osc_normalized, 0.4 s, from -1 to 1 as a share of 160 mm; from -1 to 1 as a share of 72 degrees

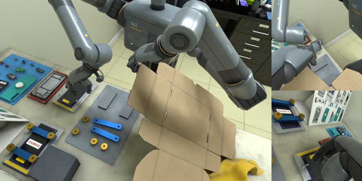R 481 -98 915, -1 -1 -100, 66 -75 -1, 42, tips 17 17 123, 26 76 125, 6 76 124, -13 40 67. L 360 168 1116, -23 11 -97, -12 98 14, 0, tips 67 -95 79, 27 -81 105, 6 -85 111, -16 -79 105. Camera 755 349 1516, -55 -33 -77, -57 82 5

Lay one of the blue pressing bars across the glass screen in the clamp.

[0.101, 0.617, -0.005, 0.002, 0.004, 0.560, 0.12, 0.000, 0.000, 0.000, 0.000, 0.000, 0.000, 0.000, 0.000, 0.000, 0.000, 0.000, 0.000, 0.000, 0.000, 0.000, 0.000, 0.000, 0.000, 1.00, 0.000, 0.000, 0.000, 0.000, 0.000, 0.000, 0.000, 0.000, 0.000, 0.000, 0.002, 0.008]
